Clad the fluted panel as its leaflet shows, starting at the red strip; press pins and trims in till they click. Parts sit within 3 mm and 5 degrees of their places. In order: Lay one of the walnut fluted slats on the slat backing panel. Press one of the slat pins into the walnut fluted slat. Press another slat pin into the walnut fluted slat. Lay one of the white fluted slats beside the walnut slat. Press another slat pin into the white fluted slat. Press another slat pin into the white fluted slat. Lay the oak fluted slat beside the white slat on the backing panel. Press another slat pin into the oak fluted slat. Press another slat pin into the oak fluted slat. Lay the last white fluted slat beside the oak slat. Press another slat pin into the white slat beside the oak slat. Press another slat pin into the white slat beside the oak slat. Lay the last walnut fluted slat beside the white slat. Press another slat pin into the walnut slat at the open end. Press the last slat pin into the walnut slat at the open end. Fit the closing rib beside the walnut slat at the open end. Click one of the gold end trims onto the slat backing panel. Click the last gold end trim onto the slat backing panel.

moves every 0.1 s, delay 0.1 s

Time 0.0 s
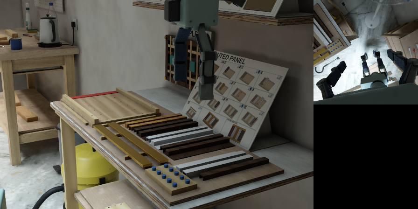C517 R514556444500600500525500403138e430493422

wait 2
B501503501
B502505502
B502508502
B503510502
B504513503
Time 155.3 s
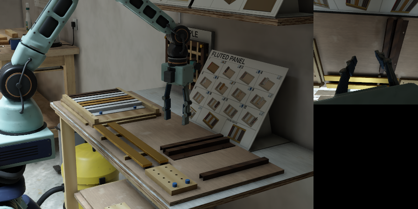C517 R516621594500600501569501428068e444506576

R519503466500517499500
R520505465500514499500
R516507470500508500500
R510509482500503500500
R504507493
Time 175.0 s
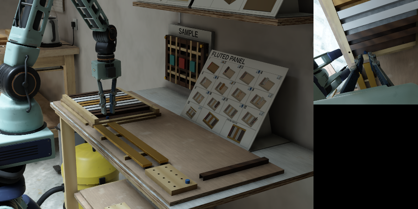C517 R453623632501600500587499549021e416494578

R524492454
R526498451
R526500450
R525500450
R526500450500500500500
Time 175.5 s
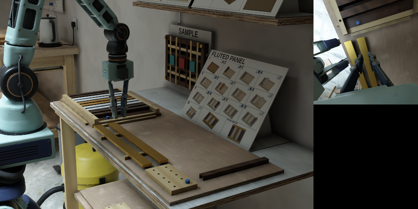C517 R467621605501600501587499549021e413492568

R526500450
R526500449
R525500451
R526500451
R526500450
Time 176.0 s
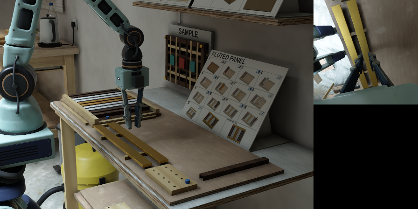C517 R479621581500600501587499549021e415492564

R525500450
R526500450
R526500451
R526501451
R525501451
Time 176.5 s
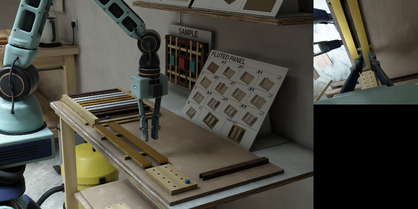C517 R494621551500600501587499549021e426496557

R526500451499500500500
R525500450
R526501449
R526501451
R525504453e524517484
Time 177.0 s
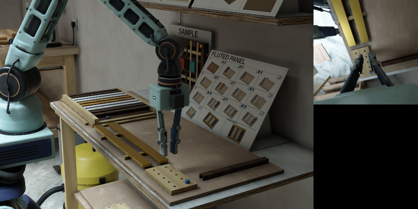C517 R508621524500600501587500549021e439502547

R523510455
R519516463
R513520474
R508520485
R504515495
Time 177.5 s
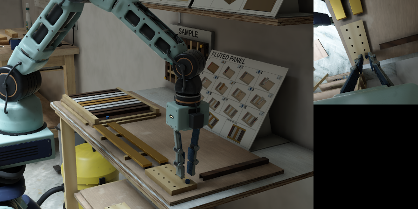C517 R517629507500600501587500549021e451512539

R501508499
R499503500
hold
hold
R500500500500500500479
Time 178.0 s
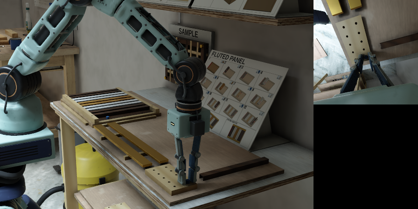C517 R517631507500600500587500549021e451513539

hold
hold
hold
hold
hold
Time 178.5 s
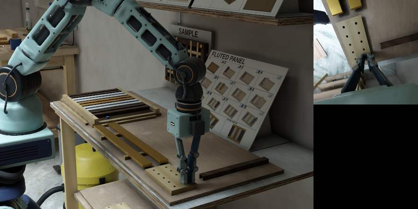C517 R517632507500600500587500549011e451513539

hold
hold
R500496500
R500492500
R500488500
R500485502
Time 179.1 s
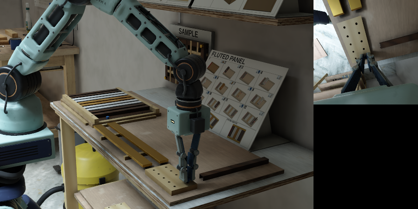C517 R517629507500600500587500549010e450512539

R497482513
R494481527
R491486542
R488494551
R487498555
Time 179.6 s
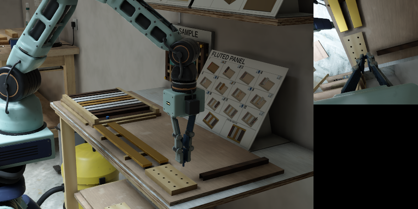C517 R513621523501600500587499549010e443505547

R488499555
R488500555
R488501556
R487500556
R487500556
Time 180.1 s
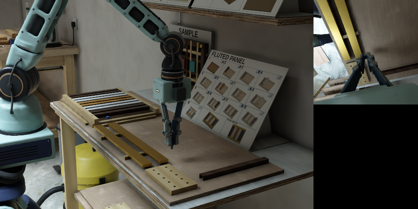C517 R507621553500600500587500549010e435500558

R487500555
R487500555
R488500556
R487500556
R487500556
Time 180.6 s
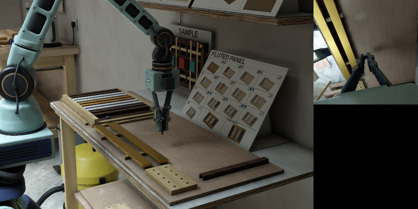C517 R500621584500600500587500549010e432498567

R488500554
R488500555
R487500555e499504522
R487500556
R487500555
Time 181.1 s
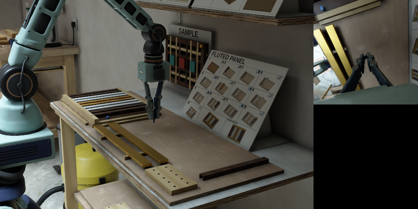C517 R493621613500600500587500549010e431500578

R488500555
R488500555
R487501555
R487502555
R489506548
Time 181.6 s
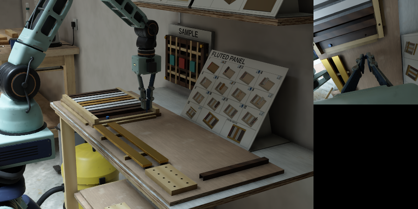C517 R487621643500600500587500549010e433505591

R491508541
R494510526
R497509514
R499506504
R500502500
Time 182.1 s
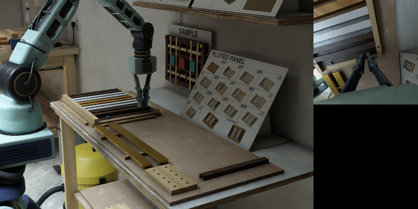C517 R484625656500600500587500549010e435510599

R500501500
hold
hold
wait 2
R500502499
R499504499499499499500
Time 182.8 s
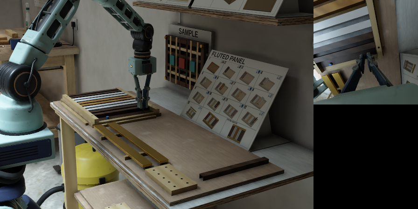C517 R484626656500600501587500549010e435510599

R499505499
R500504500
R500505500
R500506500
hold
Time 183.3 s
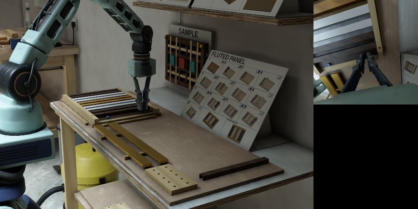C517 R483628656500600500587500550011e435511600

R500503500
hold
hold
R500507500
R500512500
R501513500
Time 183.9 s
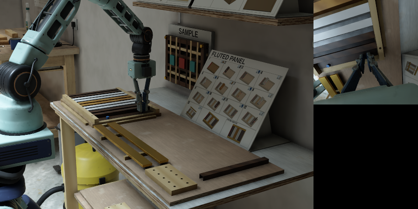C517 R483630656501600500587499550010e436512600

R501514500
R501511500
R501510500
R501504500
R501499500
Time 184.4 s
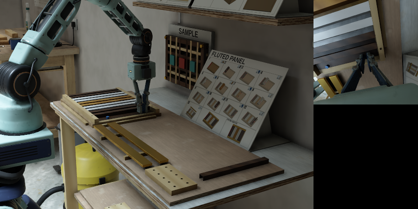C517 R483631656501600500587499550010e436512601

R501498500
hold
hold
R501498500500500500510
hold
hold
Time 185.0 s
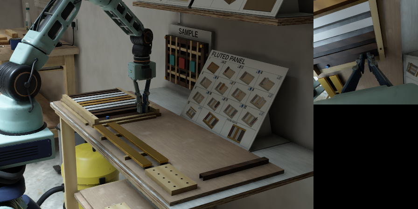C517 R484630656500600500587500550018e436512600

hold
R499496500
R499488499
R505482490500501500500
R514480475500502500500
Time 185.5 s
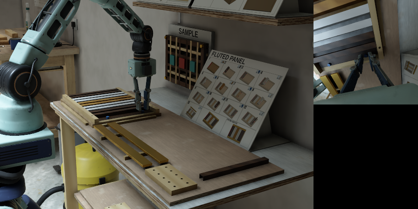C517 R484626654501600500587500550021e435510598

R521484462500505500513
R525491455500510500500
R525498455500514501500
R526500454500517501500
R525500455500518500500
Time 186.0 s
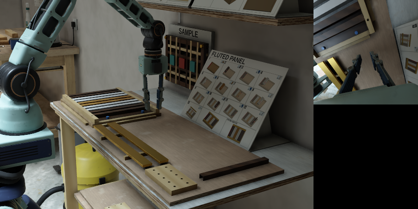C517 R497621631500600500595500531034e436505587

R525500455500519500500
R525500456500519500500
R525500456499519500500e506501492
R525500455499519500500
R525500456499519500500
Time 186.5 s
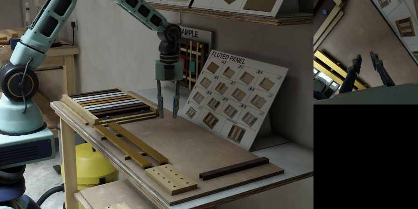C517 R509621609500600500600500500034e439505582

R525500455500519500500
R525500455500519500500
R524500456500519499500
R525500456499519499500
R524500456499519500500
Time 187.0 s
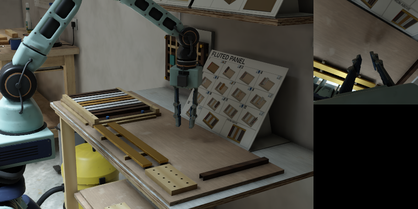C517 R523621583500600500592500461034e447509575

R525500455500519500500
R525500455500518500500
R525500455500518499500
R525501456500519499500
R524500456499519500500
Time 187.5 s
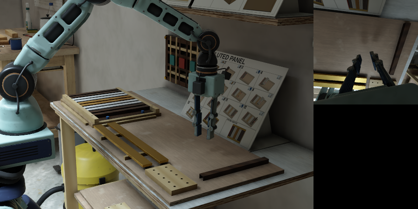C517 R537621558500600501573500431034e457516567

R525501456499518500500
R526502455500518499500
R523504457500515499500
R521507462500509499500
R516509472500504499500
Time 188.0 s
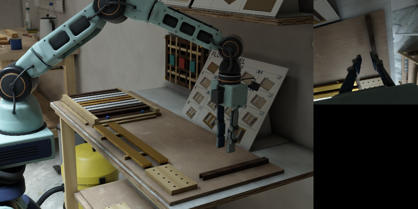C517 R549623535500600501551501414034e468528557

R509510484
R504508494499501500500
R502504499
hold
hold
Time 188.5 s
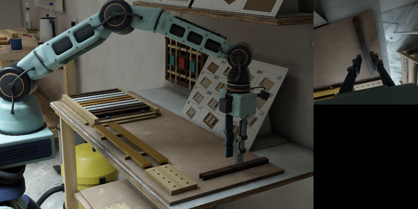C517 R552626531500600500549500413034e471533555

hold
hold
R499507500e500501504
R498513499500499499500
R498517499
R498516499
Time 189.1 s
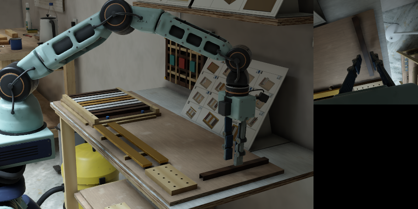C517 R551630531500600500550500413034e471533556

R499514500
R500508500
R500503500
R500501500
R500500500500500500474
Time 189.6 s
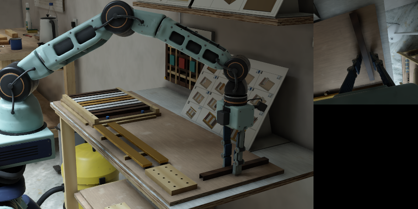C517 R551635531501600500550500413034e472534556

hold
R500500500
hold
hold
hold
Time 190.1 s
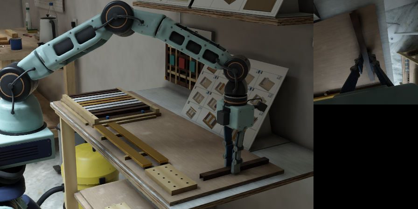C517 R551635531501600500550500413019e472534556

hold
hold
R500495500
R500489500
R500483500
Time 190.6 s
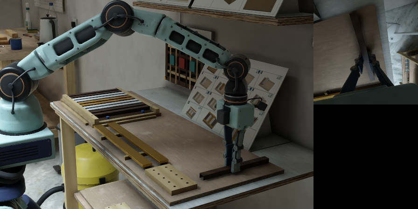C517 R551633531501600500550500413019e472534556

R499479502
R492476510
R484476520
R476483531
R470491538
